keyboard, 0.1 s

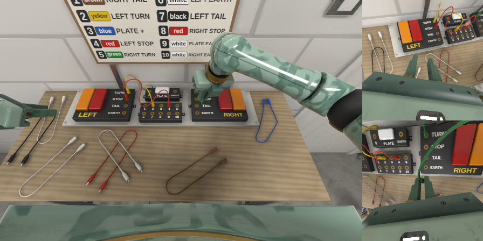R 77 438 379, -17 97 18, 97 13 22, 11. L -395 389 284, 25 79 55, 91 0 -42, 26. Base. Head 0 57. Camera 605, 0 84 54, 100 0 0

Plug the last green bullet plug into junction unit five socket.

R> a16 w9 i4 q2 x11
